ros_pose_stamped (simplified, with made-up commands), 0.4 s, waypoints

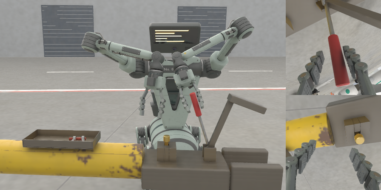R 501 -157 724, 23 -13 -97, 50 87 0, 75. L 564 17 772, 66 20 -72, 9 93 35, 44. Camera 1684 -220 1040, -98 2 -19, 2 100 0
right_pose: {position: {x: 0.5008, y: -0.1571, z: 0.7241}, orientation: {x: 0.257, y: 0.958, z: -0.034, w: 0.127}}
right_gripper: {position: 0.0753}
left_pose: {position: {x: 0.5639, y: 0.0173, z: 0.7724}, orientation: {x: 0.104, y: 0.922, z: 0.149, w: 0.343}}
left_gripper: {position: 0.0442}

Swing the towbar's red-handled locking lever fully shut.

right_pose: {position: {x: 0.5007, y: -0.1569, z: 0.7246}, orientation: {x: 0.257, y: 0.957, z: -0.034, w: 0.127}}
left_pose: {position: {x: 0.5617, y: 0.0160, z: 0.7764}, orientation: {x: 0.105, y: 0.921, z: 0.151, w: 0.344}}
left_gripper: {position: 0.0753}
